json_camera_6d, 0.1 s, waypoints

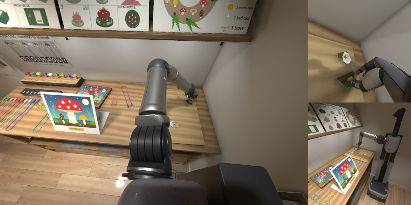R 288 -31 811, 1 61 79, 82 -46 35, 9, tips 13 24 104, 13 54 106, 5 37 63, -8 34 55. Base. Head -85 52. Camera 683, 0 -61 -79
{"arm": {"position": [0.288, -0.031, 0.811], "rotation": [-0.573, -0.648, 0.502, 0.820, -0.457, 0.346], "gripper": 0.009, "thumb": [0.013, 0.024, 0.104], "index": [0.013, 0.054, 0.106], "middle": [0.005, 0.037, 0.063], "ring": [-0.008, 0.034, 0.055]}, "base": [0.000, 0.000, 0.000], "head": [-1.484, 0.909]}

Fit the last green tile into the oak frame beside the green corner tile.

{"arm": {"position": [0.287, -0.027, 0.815], "rotation": [-0.570, -0.649, 0.504, 0.822, -0.453, 0.346], "gripper": 0.009, "thumb": [0.013, 0.024, 0.104], "index": [0.013, 0.054, 0.106], "middle": [0.005, 0.037, 0.061], "ring": [-0.008, 0.034, 0.055]}, "base": [0.000, 0.000, 0.000], "head": [-1.475, 0.907]}
